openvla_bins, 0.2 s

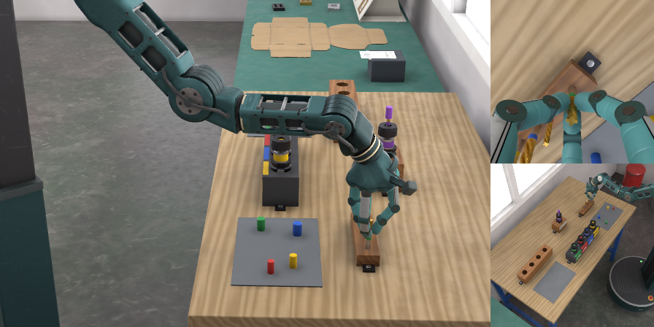R 237 122 1565, 1 91 42, -99 7 -12, 6, tips 0 -12 152, 10 6 152, -9 5 153. Base. Camera 849, -1 -91 -42

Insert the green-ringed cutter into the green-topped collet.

128 128 128 128 128 128 0 128 132 126 124 126 125 132 126 125 128 128 128
